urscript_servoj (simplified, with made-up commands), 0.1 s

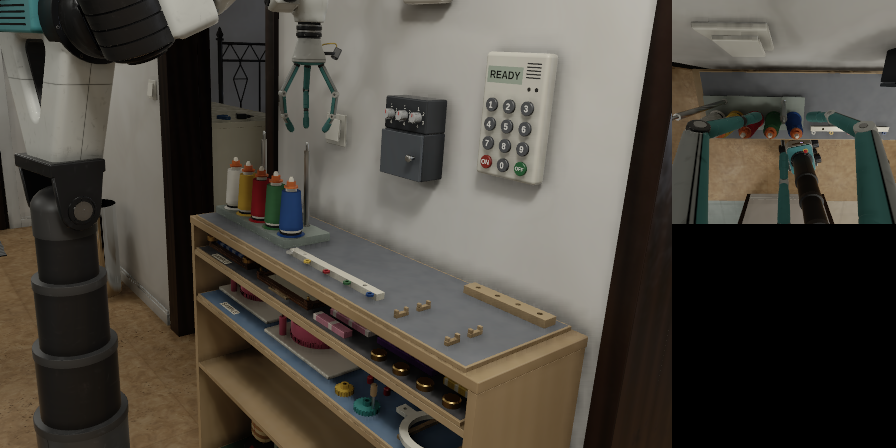R joints 115 10 -115 81 118 -75 -165, 625 26 282, 0 0 -100, -67 -74 0, 77, tips 0 -45 199, 39 22 199, -38 22 199. Torso joints 435. Base. Camera -459 -1007 477, 73 63 -28, 66 -75 3
servoj([2.0040, 0.1675, -2.0020, 1.4222, 2.0512, -1.3171, -2.8740])
rq_move(143)
set_thumb([0.000, -0.045, 0.199])
set_index([0.039, 0.022, 0.199])
set_middle([-0.038, 0.022, 0.199])
set_torso([0.435])
set_base([0.000, 0.000, 0.0000])

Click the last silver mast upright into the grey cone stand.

servoj([1.9987, 0.1687, -2.0059, 1.4296, 2.0421, -1.3075, -2.8668])
set_middle([-0.039, 0.022, 0.199])
